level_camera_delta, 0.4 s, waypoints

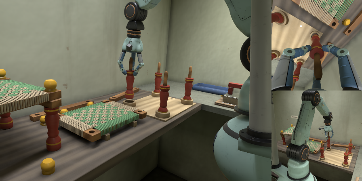R -16 151 911, -5 100 5, -78 -7 62, 35, tips 0 -26 146, 22 12 146, -22 13 146. Base. Camera 322, 1 25 97, 100 -5 0

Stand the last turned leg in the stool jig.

R502503499500500500485t500508497i489494496m511494496 B500500500
